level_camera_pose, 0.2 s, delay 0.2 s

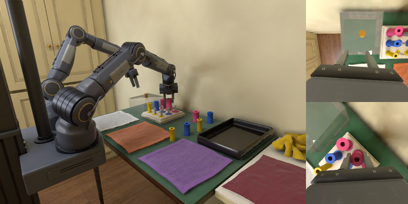R 81 325 1172, 1 94 34, 100 0 -5, 37. L -138 235 1312, 22 97 14, 54 0 -84, 53. Base. Camera 412, -2 27 96, 100 7 0
R520581543501594534600500495037 L465559578522597514554500416053 B500500500

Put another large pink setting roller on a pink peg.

R520584543501594534600500495034
